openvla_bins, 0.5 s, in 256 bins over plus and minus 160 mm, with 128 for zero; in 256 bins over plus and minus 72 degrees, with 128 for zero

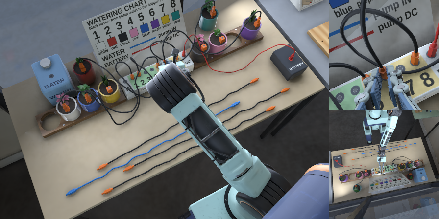R 3 -199 1300, -18 -37 91, 97 -24 10, 12. Base. Camera 1200, -1 -40 -92

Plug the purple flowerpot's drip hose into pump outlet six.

130 130 119 128 128 128 50 128 128 128
